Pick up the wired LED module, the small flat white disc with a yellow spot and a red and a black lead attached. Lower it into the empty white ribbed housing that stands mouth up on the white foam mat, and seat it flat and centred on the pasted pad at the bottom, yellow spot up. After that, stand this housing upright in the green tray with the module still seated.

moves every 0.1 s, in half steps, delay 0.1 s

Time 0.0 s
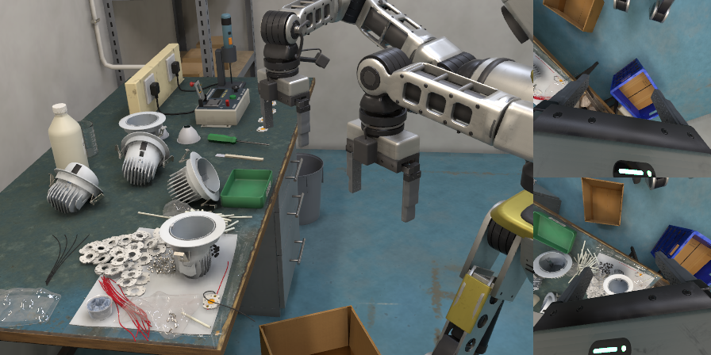C527 R501629545500600500556500417110e542576605 L537628471500600500556500417110e589584423

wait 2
R501502496496502499500
R502504488488506496500
R501508480481512493500e501514508
R500508472475516492500e502516511
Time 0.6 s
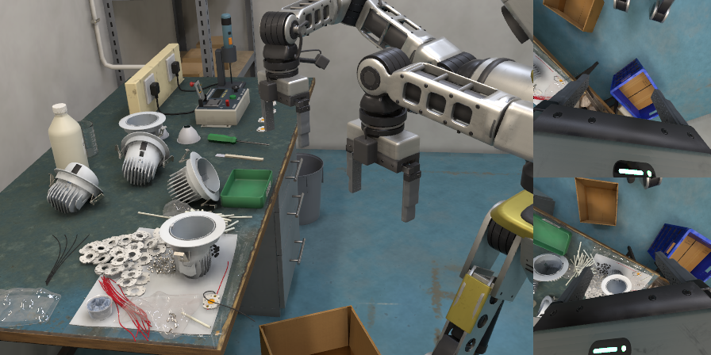C527 R501630543502600492552492415110e542578606 L537628471500600500556500417110e589584423

R502508462467522491500e504524515
R504506452460526485500e503534519
R501500445454530483500e501542518
R496492437449534478500e499550518
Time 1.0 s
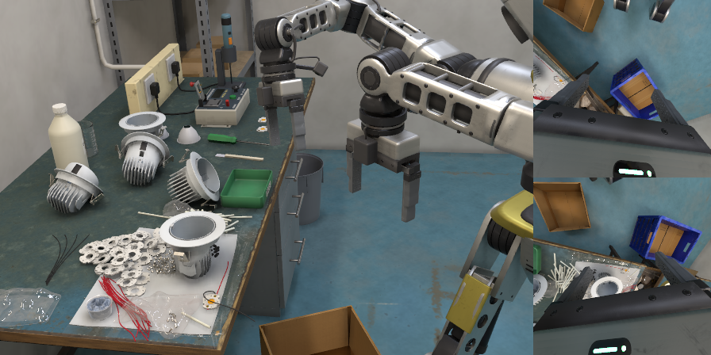C527 R502631533508592463533462414110e542585610 L537628471500600500556500417110e589584423

R491482430442538470500e497556516
R483472426437542466500e494562511
R476462423436546459500e496568512
R468452424433548451500
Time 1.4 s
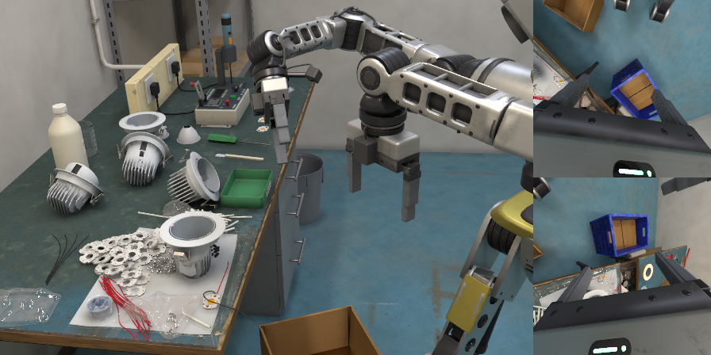C527 R498625517510563423492423437110e541598613 L537628471500600500556500417110e589584423

R457444428431548440500
R443440436430546432500e480582485
R433442441429544424500e479576476
R426450444432542416500e475574466
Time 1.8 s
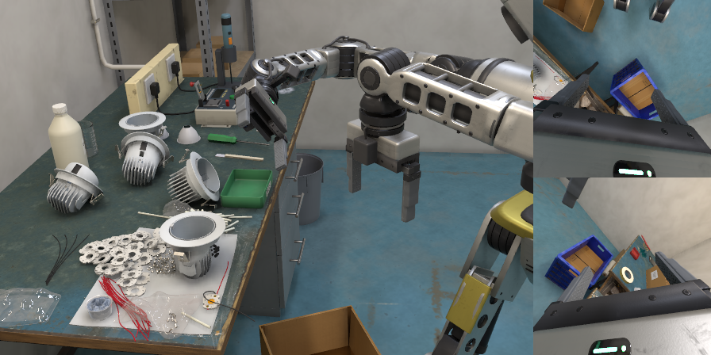C527 R487612502497512401437423493110e537615609 L537628471500600500556500417110e589584423

R421468447436538409500e474574457
R420486443439532401500e468568444
R426510433444526394500e466562434
R438532417453518391500
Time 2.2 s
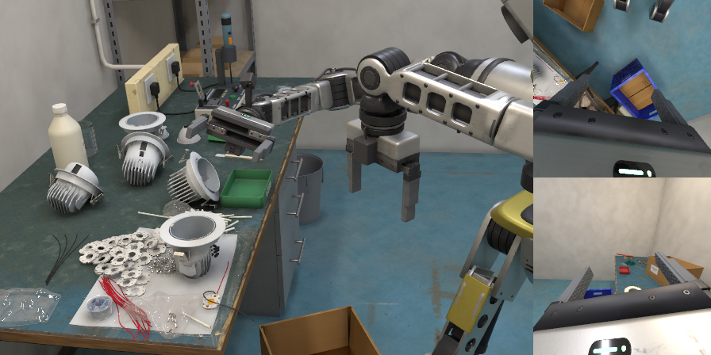C527 R472608491471481406407481532110e532626601 L537628471500600500556500417110e589584423

R459554402461514390500
R484570384471510390500
R510580376483506392500e465520403
R517572395498508409500
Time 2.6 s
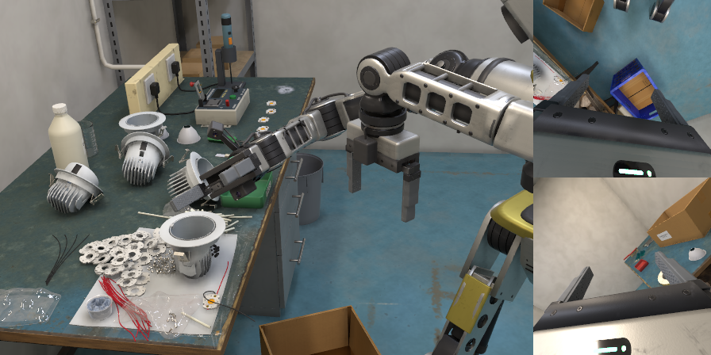C527 R465623465449496414438570534110e522637577 L537628471500600500556500417110e589584423

R501552443517516434500
R483530489530520452500
R484524512535520459500
R492532515534522453500e478448470
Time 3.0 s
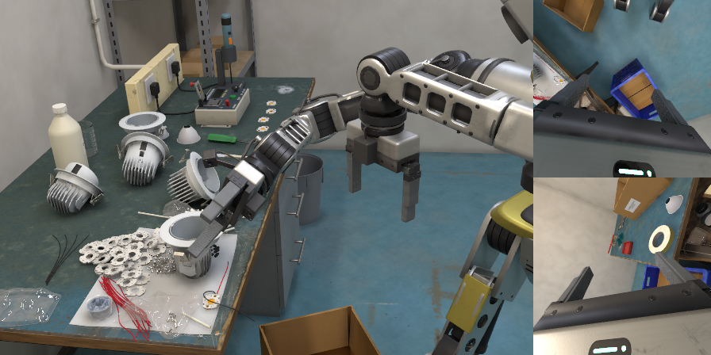C527 R464631458443528423473582550110e517632569 L537628471500600500556500417110e589584423

R499546516526534439500e480448460
R499556530521548432500e484450461
R500556549521556434500e487452466
R502544561521560443500e490450472
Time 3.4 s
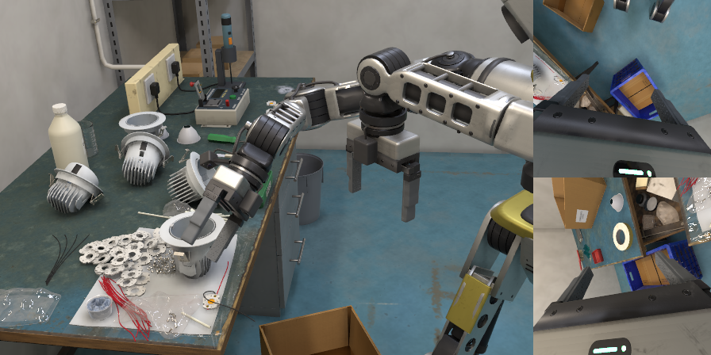C527 R464641464447567448526571565110e513620561 L537628471500600500556500417110e589584423

R508530566522560451500e494454477
R514516567521558459500e495456479
R518506566522554465500e497458481
R518498566521552469500e498464486
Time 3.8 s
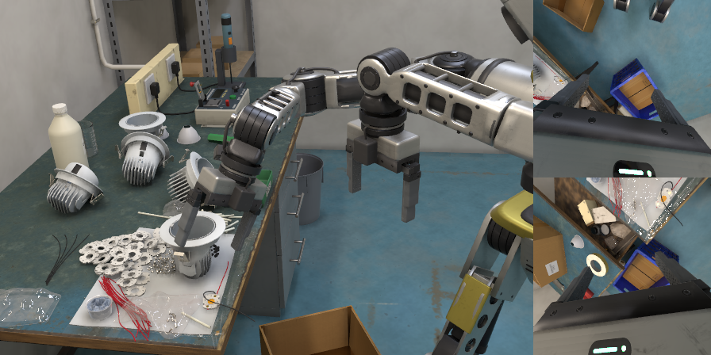C527 R466647480461591485578541547110e511608555 L537628471500600500556500417110e589585423

R519498570521550471500e499470492 Le502496498
R519502574519544471500e500478500
R517506572515538470500e501490508
R514508563510530473500e500494512
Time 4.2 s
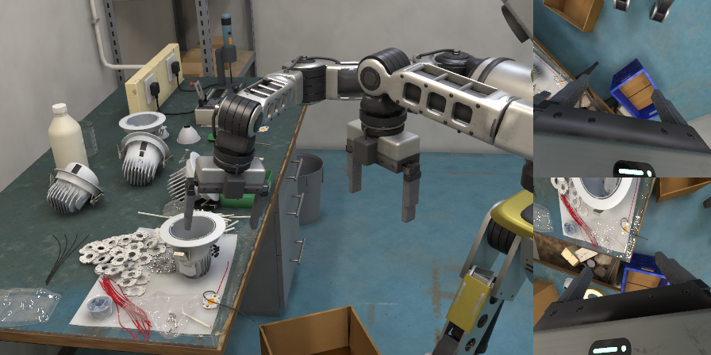C527 R470647496482598508597516521110e511603555 L537628471500600500556500417110e589584423

R514508553508522477500e501496516
R512504540505516483500
R508504528502512486500
R504504515501506492500
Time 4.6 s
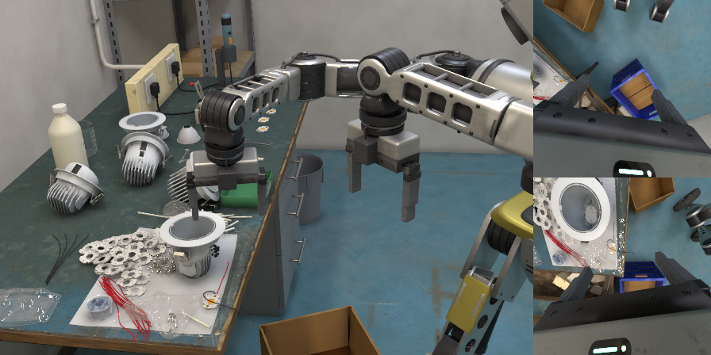C527 R473649505498599513600501508110e512603558 L537628471500600500556500417110e589584423

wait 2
R500500500
hold
R500502500500500500460
R493514495500500500460
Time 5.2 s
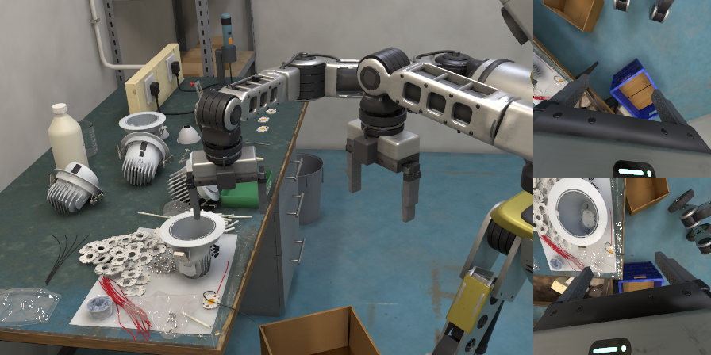C527 R473649505499599514600500507109e512603559 L537628471500600500556500417110e589584423

R482532489500500500460
R471554479500500500470
R464574474
R460584473
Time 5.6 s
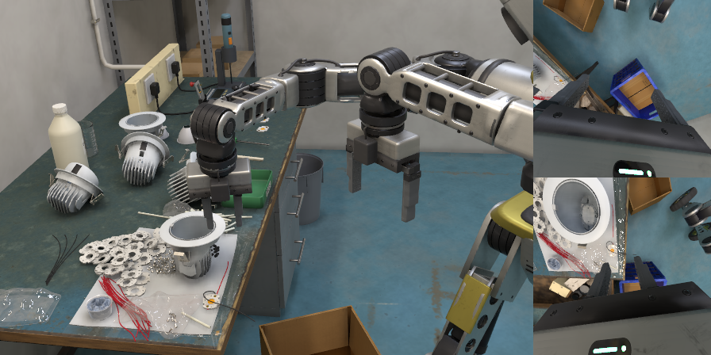C527 R468658502499599514600500507040e511608551 L537628471500600500556500417110e589584423

R461588478
R472586487
R482582499e507532469
R489566506
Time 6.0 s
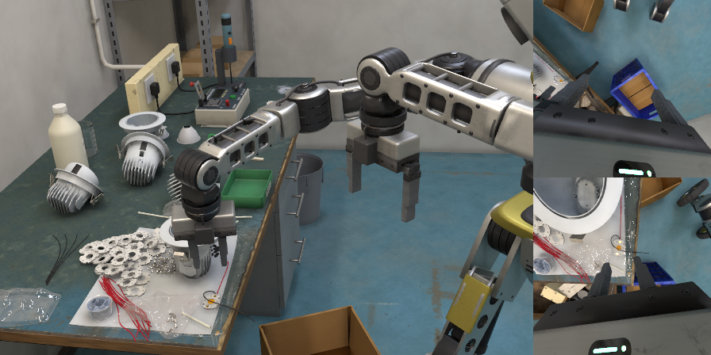C527 R461677499500599514600499507040e513616541 L537628471500600500556500417110e589584423

R497546508
R499524504
hold
R500500500
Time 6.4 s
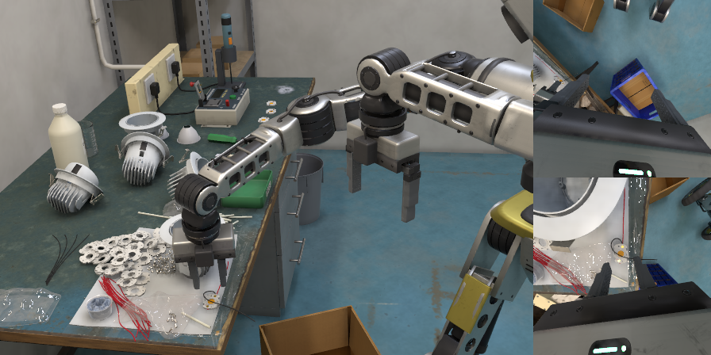C527 R460685500499599514600500507040e514619540 L537628471500600500556500417110e589584423

hold
R500502502
R500516502
R497532504
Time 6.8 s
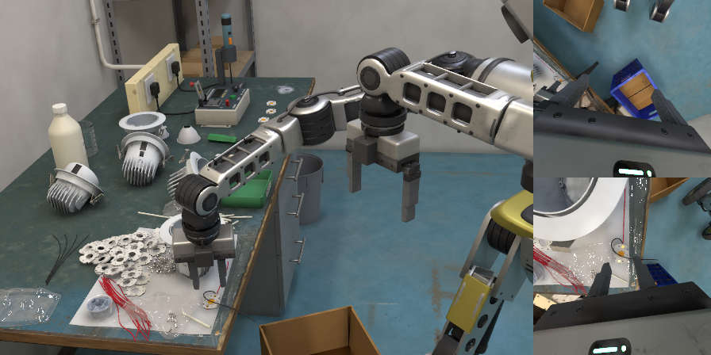C527 R460686500499599514600500507040e514620540 L537628471500600500556500417110e589584423

R495540505
R495542505500498500500
R497534504
R500524502
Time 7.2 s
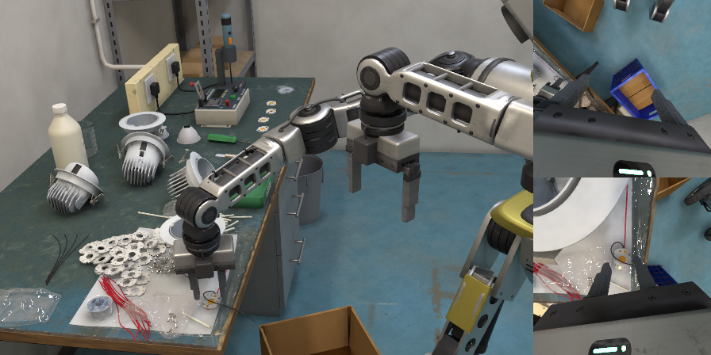C527 R460694501499599514600500508040e515624537 L537628471500600500556500417110e589584423

R500518502
R500516500
R500510500
hold
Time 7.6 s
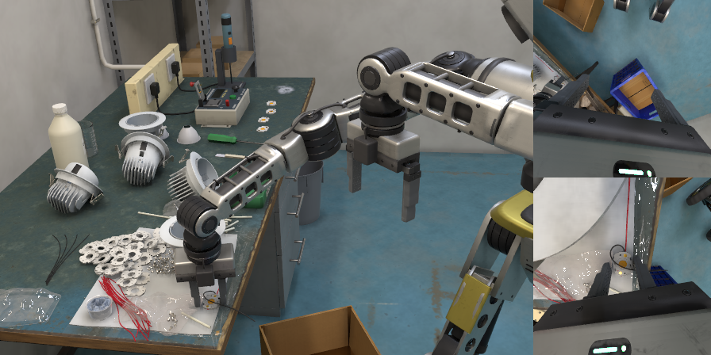C527 R460697501499599514600500508040e516625536 L537628471500600500556500417110e589584423

hold
hold
hold
hold
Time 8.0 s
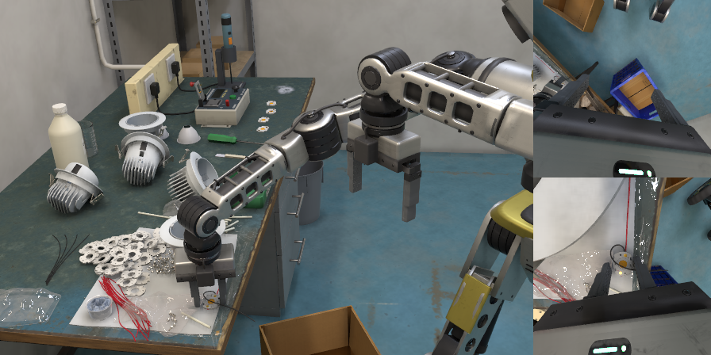C527 R459697501498599514600501508039e516625536 L537628471500600500556500417110e589584423

R502506500500500498494
R502502500
hold
R504502501500500498494
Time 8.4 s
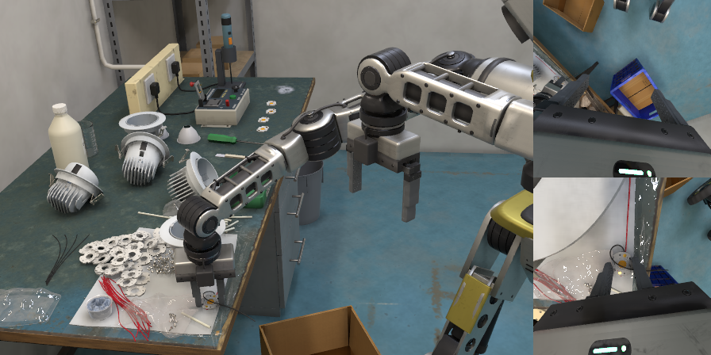C527 R459697501499599514600500508034e516625536 L537628471500600500556500417110e589584423

hold
hold
hold
R502486500500500500494
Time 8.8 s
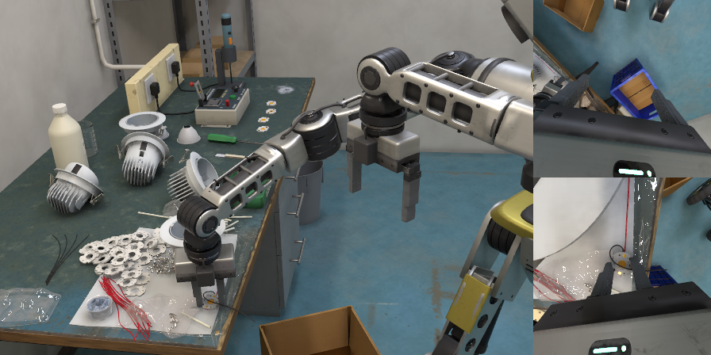C527 R460697501499599514600500507032e516625536 L537628471500600500556500417110e589584423

R502468498
R498452498
R500442498
R500430498
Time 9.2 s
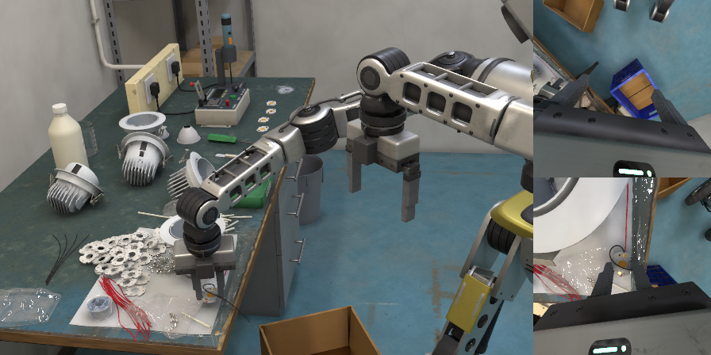C527 R460690501499599514600500508032e514621541 L537628471500600500556500417110e589584423

R500420498e490458515
R500418498e491454509
R500424498
R500440500
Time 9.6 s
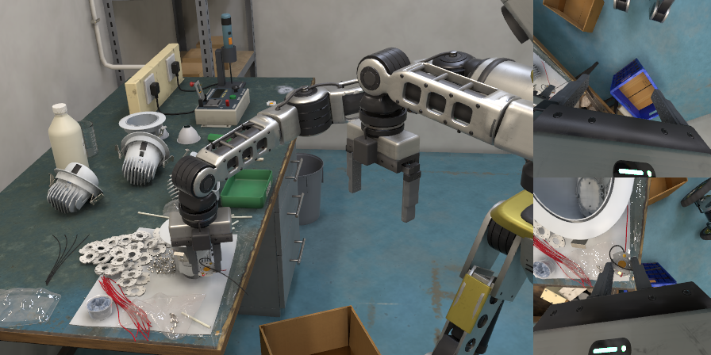C527 R460672500499599514600500508032e512612543 L537628471500600500556500417110e589584423

R500460500
R500480500
R500494500
hold
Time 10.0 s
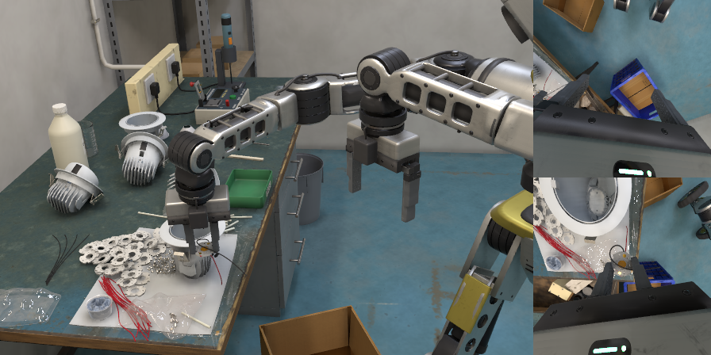C527 R460665501499599514600500507032e512609544 L537628471500600500556500417110e589584423

hold
hold
R500500500500500500490
Le504490501
Le510470504
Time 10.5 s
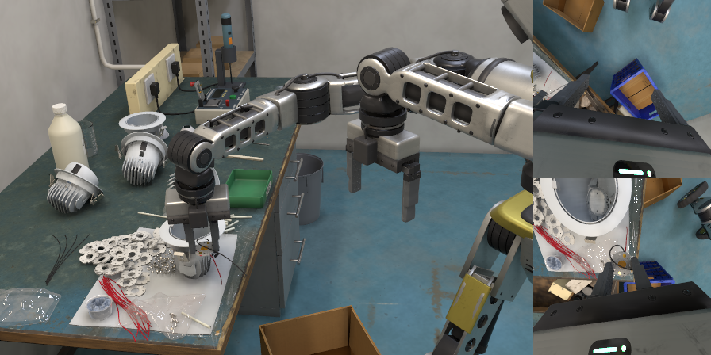C527 R460665501499599514600500507032e512609544 L537628471500600500556500417110e589583423

Le513458508
Le515456510
R502496500 L497504504504496499460e509472509
R506482501 L490512513515490496460e497500504
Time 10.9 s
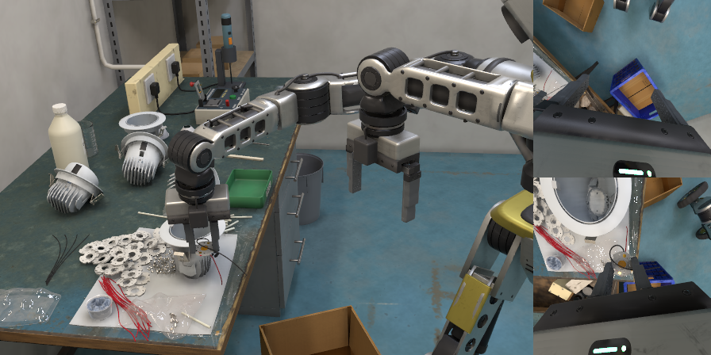C527 R460665501499599514600500507032e512609544 L537628471500600500557500418109e592575425

R512466502 L480524523526482492460
R521454505 L472534534534476489466
R535450512500498498500 L469538542540472488500
R548448516500494498500 L467538541545470487500
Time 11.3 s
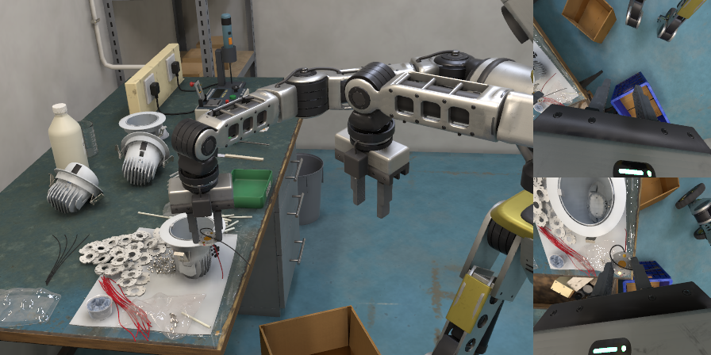C527 R463658501499599514600500507032e512607548 L533633476505598518567510426036e589581425

R560452518500490500500 L465538541545468487500
R570458519500488500500e503482559 L463538541543468487500
R575464522500488498500e505482556 L463536539542468489500
R575466522500488498500e508486552 L463534539544468489500
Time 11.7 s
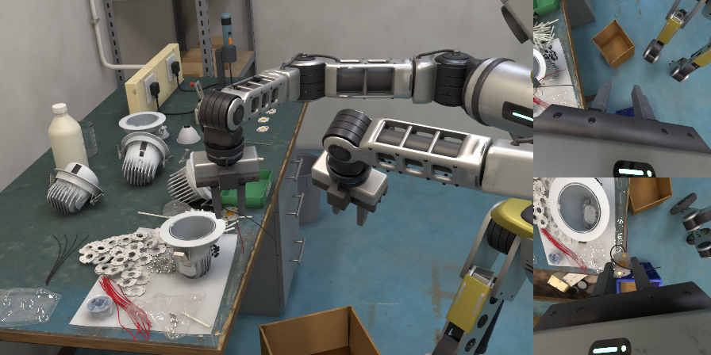C527 R475648505497599513599501514032e512603560 L525641485506586550583523450036e585595424

R570468519500490498500e509480544 L461534538545470487500
R562470518502490498500e509472532 L461534538545470487500
R548478514501492496500e508472524 L462534536544468489500
R535486510500496498500e507482519 L460534534542468489500
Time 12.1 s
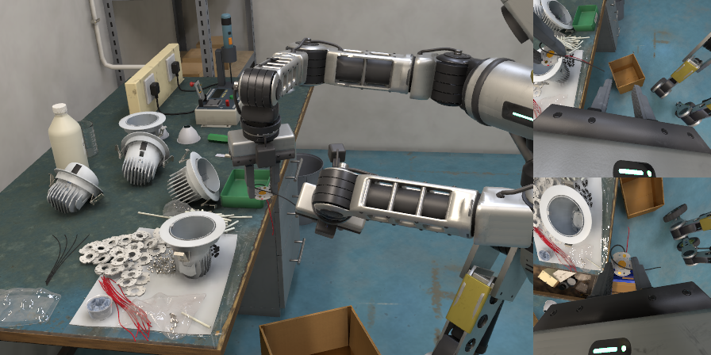C527 R492640510496599514597501523032e514597571 L516650495497561579595525483036e585615425

R521492505500498498500e504488511 L458532536543468487500
L459530538543468487500
R502498500 L461526542542470489500
R500500500 L462518551538472490500
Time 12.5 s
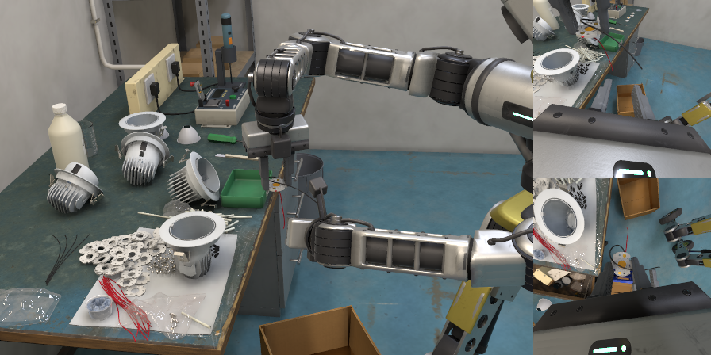C527 R495638511497599513597500524032e515595573 L507656503482534592598516514036e585631431

L464508559536474490500
L468502564534476491500
L472502562525482494500
L477502557511490496500
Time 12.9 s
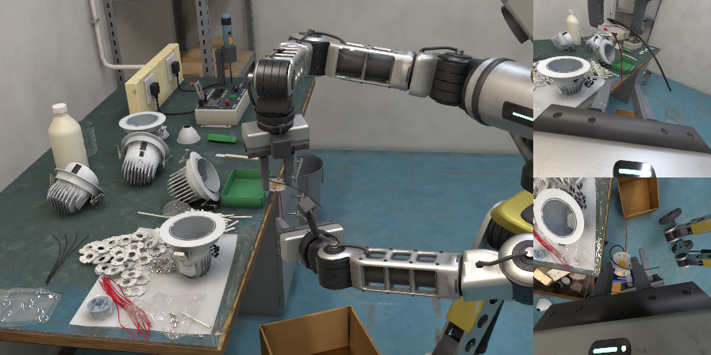C527 R495638511497599514597500524032e515595573 L500658514467513594595503533036e586640440

L480504547
L483504540500500500500
L489502529
L496500514
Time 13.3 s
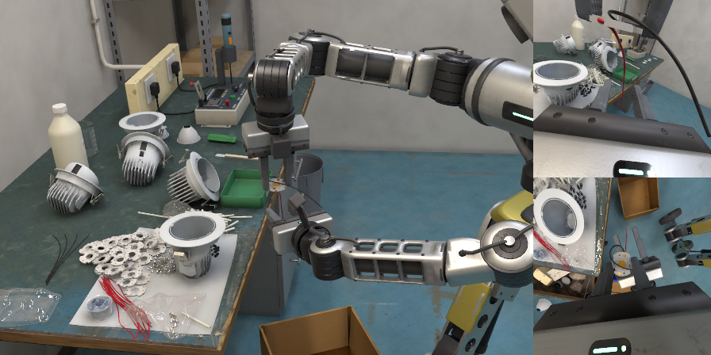C527 R495638511497599514597500524032e515595573 L495659526464509593593500536036e582639454

hold
hold
hold
L500500500500500500497
L500500500500500500496
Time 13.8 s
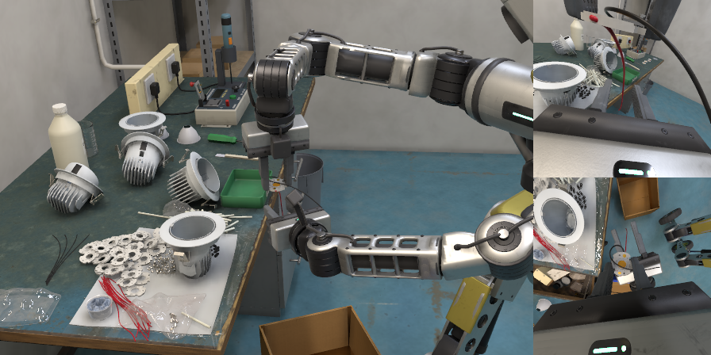C527 R495638511497599513597500525032e515595573 L495659527464509593593500536036e582639454

hold
L500500500500500500497
hold
L500500500500500500497
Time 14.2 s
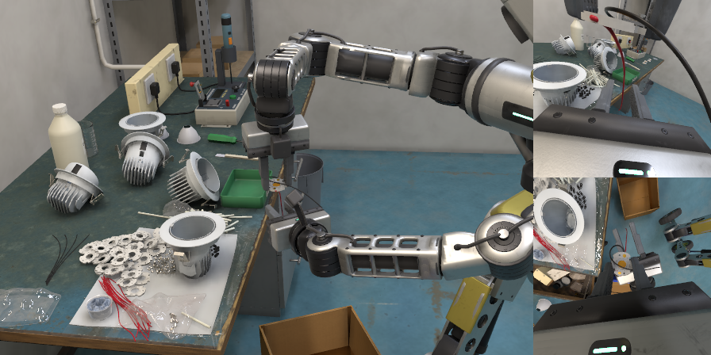C527 R495638511497599513597500524032e515595573 L495659527464509593593500536029e582639454

hold
L500500500500500500497
hold
L500500500500500500497
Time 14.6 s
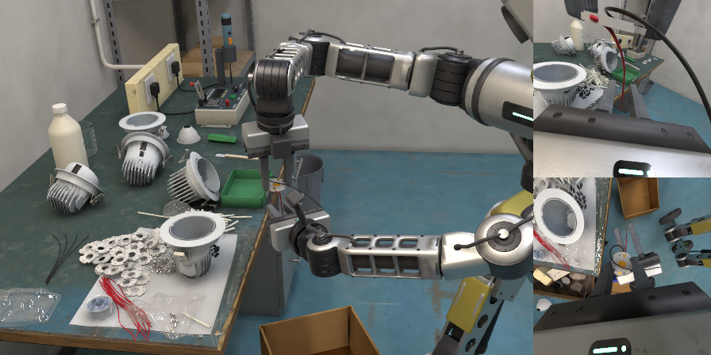C527 R495638511497599513597500524032e515595573 L495659527464509593593500536023e582639454

hold
L500500500500500500497
hold
L500500500500500500497
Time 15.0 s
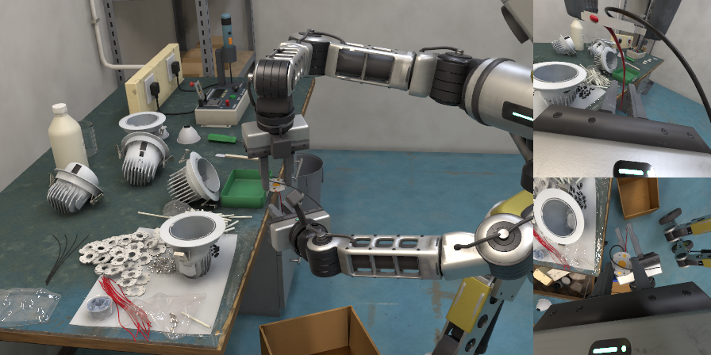C527 R495638511497599513597500524032e515595573 L495659527464509593593500536017e582639454

hold
L500500500500500500497
hold
L500500500500500500497
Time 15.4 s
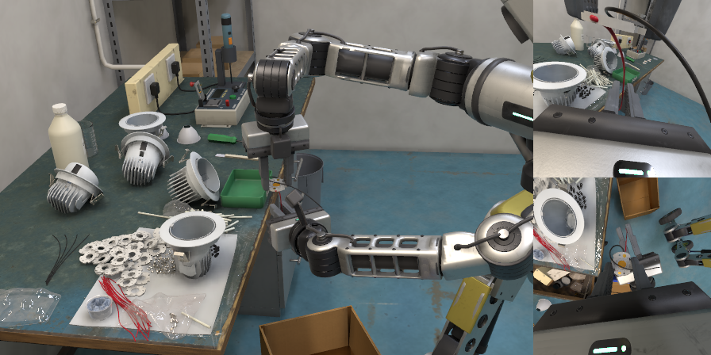C527 R495638511497599513597500524032e515595573 L495659527464509593593500536011e582639454

hold
L500500500500500500497
hold
hold
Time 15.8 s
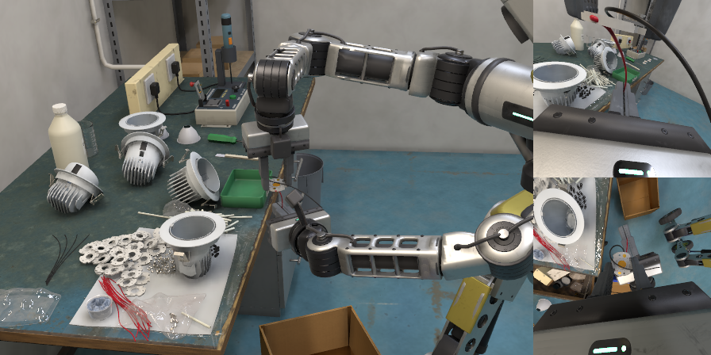C527 R495638511497599513597500524032e515595573 L495659527464509593593500536000e582639454

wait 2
L501500480500498500500e502498478
L503498458e507500457
L505496434500496500500e513504441
L506494422500496500500
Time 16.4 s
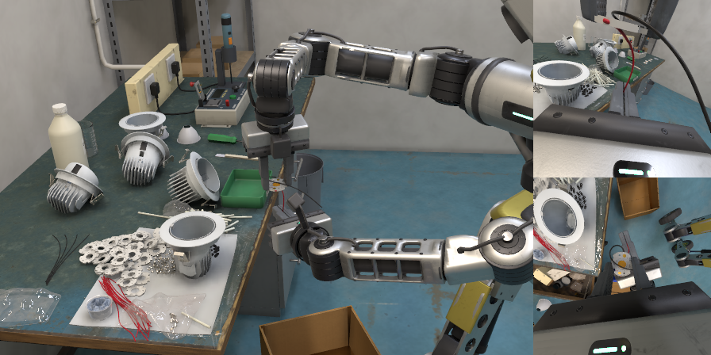C527 R495638511497599513597500524032e515595573 L495659522463509592593500537000e583639449

L507490416500496500500
L509486420500496500500
L513478431500494500500
L517470444498494500500
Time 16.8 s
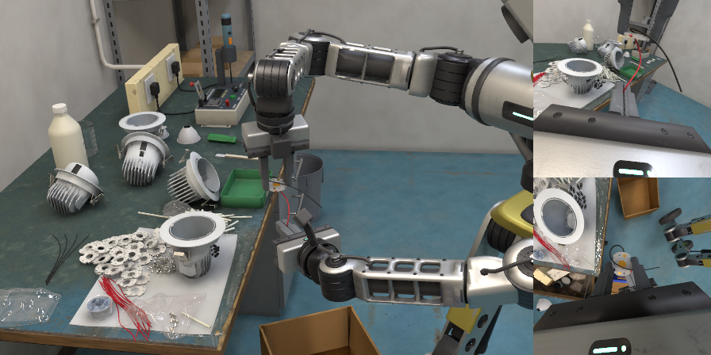C527 R495638511497599513597500524032e515595573 L497656503459509591591500541000e589639432

L520462453496494499500
L520460461496494497500
L517470470498496498500
L511482480498498500500
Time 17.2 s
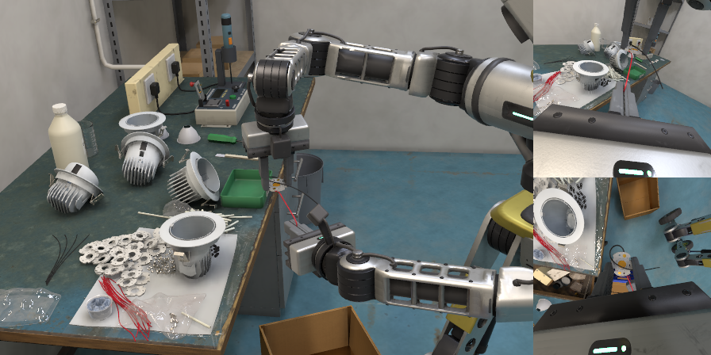C527 R495638511497599513597500525032e515595573 L501648493455512588589500546000e594635420

L508490485498498500500
L508494485
L508496485498498498500
L508494485
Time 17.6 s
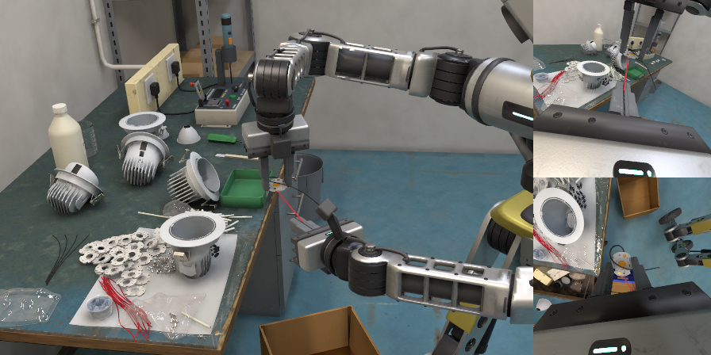C527 R496638511497599513597500525032e515595573 L503646490454513588588500547000e597634416

hold
hold
hold
hold
hold
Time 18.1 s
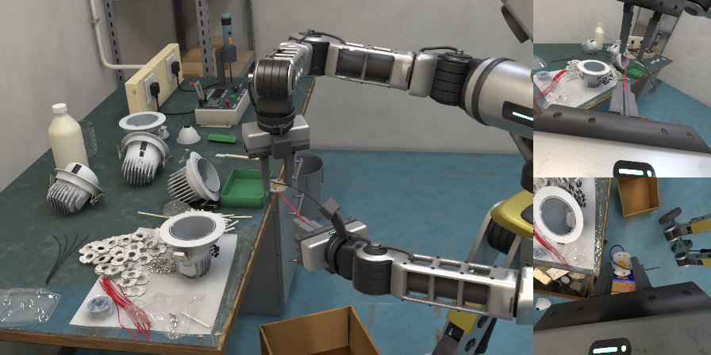C527 R496638510497599513597500525032e515595572 L504645489453514587588500547000e597633415

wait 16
L499488494494500497500
L495474491489502494500
L493466491485504494500
L493464493483504491500
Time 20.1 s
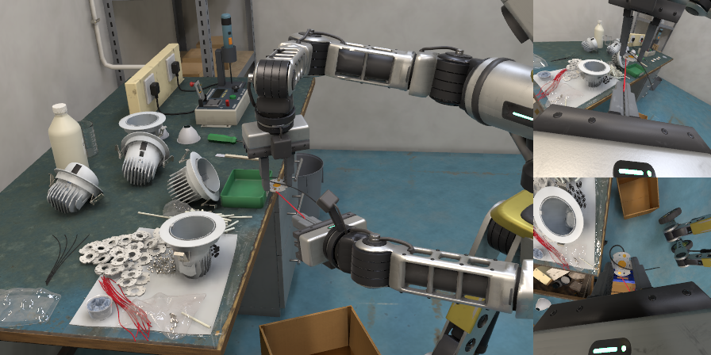C527 R496638510497599513597500525032e515595572 L504642488455520587589500546000e595625414

L490462496483504491500
L490462500483506491500
L488464502481506493500
L489468506483504493500
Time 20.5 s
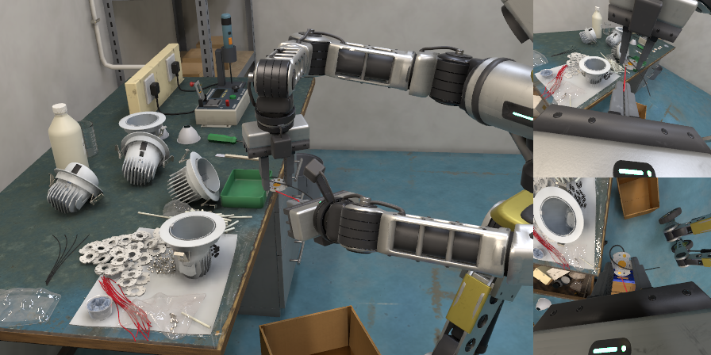C527 R496638510497599513597500525032e515595572 L502635488459532585590499543000e592615415

L494480515494498497500e488464510
L498494522504492503500e498490500
L502502523508490503500
L506504523508490503500
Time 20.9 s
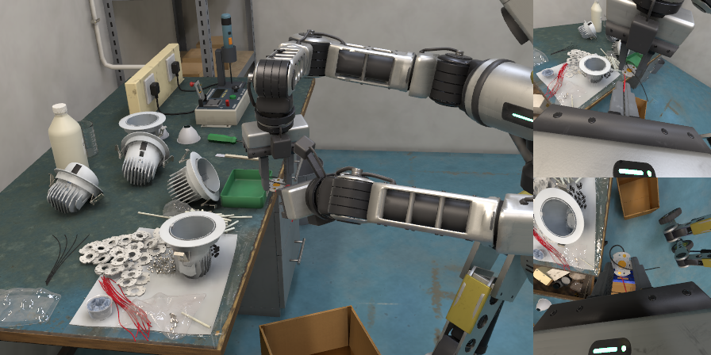C527 R495638511497599514597500524032e515595573 L501631492458537583589500545000e589608416

L509508522507484505500
L511506518505478505500
L514506514505476505500
L514506514505476505500
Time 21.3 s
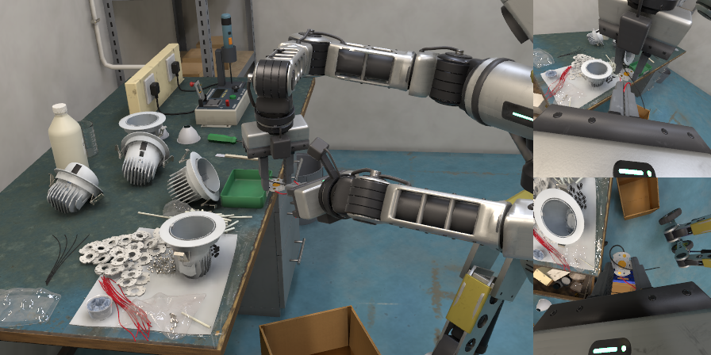C527 R495638511497599514597500524032e515595573 L502632496448532579584500555000e592608414

L512506514507476505500
L512504514507478505500
L512504512506480503500
L511504508504482503500
